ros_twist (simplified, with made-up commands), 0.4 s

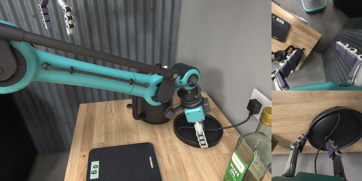R 758 -557 34, 24 -26 -94, 86 50 8, 58. L 610 -57 357, 0 0 -100, 0 100 0, 116. Camera 249 -678 531, 65 53 -54, 61 -79 -3

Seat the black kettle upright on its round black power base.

right_twist: {linear: {x: -0.024, y: -0.013, z: 0.005}, angular: {x: -0.01, y: 0.00, z: 0.00}}
right_gripper: {position: 0.037}
left_twist: {linear: {x: 0.001, y: 0.000, z: 0.000}, angular: {x: 0.00, y: 0.00, z: 0.00}}
left_gripper: {position: 0.116}
